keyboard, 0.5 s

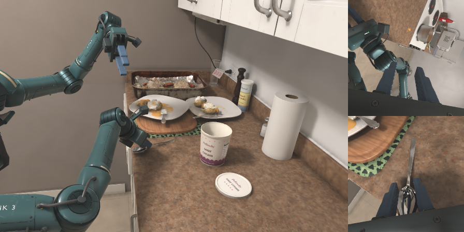R -79 498 788, 40 72 57, 79 5 -61, 28. L -145 220 784, 35 54 -77, 27 -84 -47, 34. Camera 1447, 2 44 90, 100 -5 0

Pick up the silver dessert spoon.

R> d16 f17 w13
